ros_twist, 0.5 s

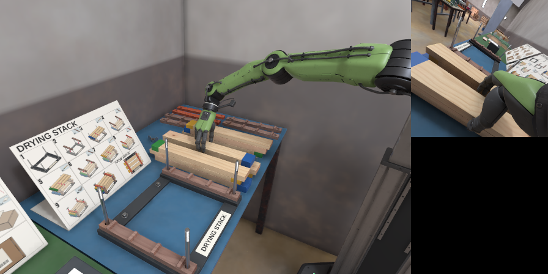R 146 -704 73, 1 2 -100, 97 24 1, 70, tips 15 4 125, 24 89 125, 6 89 125, -10 40 66. Base. Camera 820 -141 609, -66 -56 -50, -66 75 3

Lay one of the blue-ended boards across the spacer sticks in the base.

twist: {linear: {x: 0.000, y: 0.001, z: -0.010}, angular: {x: -0.02, y: 0.00, z: -0.01}}
gripper: {position: 0.070}
thumb: {thumb_x: 0.000, thumb_y: 0.000, thumb_z: 0.000}
index: {index_x: 0.000, index_y: 0.000, index_z: 0.000}
middle: {middle_x: 0.000, middle_y: 0.000, middle_z: 0.000}
ring: {ring_x: 0.000, ring_y: 0.000, ring_z: 0.000}
cmd_vel: {linear: {x: 0.000, y: 0.000}, angular: {z: 0.000}}
